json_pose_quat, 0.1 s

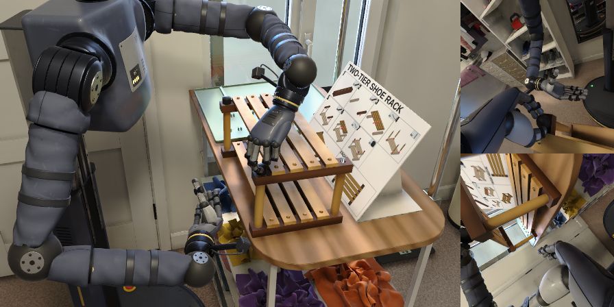R 290 -98 129, -30 77 56, 24 63 -74, 96, tips 15 -12 123, 21 106 124, 4 106 125, -13 107 122, -28 104 102. L 423 -92 210, 0 1 -100, 57 82 1, 20, tips 14 -28 125, 24 -64 125, 7 -63 125, -10 -40 66, -21 -39 59. Base. Camera 461 -967 806, -10 83 -55, 99 12 -1
{"right": {"position": [0.290, -0.098, 0.129], "rotation": [0.883, -0.427, -0.191, -0.045], "gripper": 0.096, "thumb": [0.015, -0.012, 0.123], "index": [0.021, 0.106, 0.124], "middle": [0.004, 0.106, 0.125], "ring": [-0.013, 0.107, 0.122], "little": [-0.028, 0.104, 0.102]}, "left": {"position": [0.423, -0.092, 0.210], "rotation": [0.000, -0.297, -0.955, -0.005], "gripper": 0.020, "thumb": [0.014, -0.028, 0.125], "index": [0.024, -0.064, 0.125], "middle": [0.007, -0.063, 0.125], "ring": [-0.010, -0.040, 0.066], "little": [-0.021, -0.039, 0.059]}, "base": [0.000, 0.000, 0.000]}

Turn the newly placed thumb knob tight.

{"right": {"position": [0.290, -0.099, 0.128]}, "left": {"position": [0.424, -0.093, 0.207], "rotation": [0.002, -0.516, -0.857, -0.002], "thumb": [0.012, -0.028, 0.125], "index": [0.023, -0.063, 0.125], "middle": [0.007, -0.064, 0.125], "little": [-0.021, -0.039, 0.060]}}
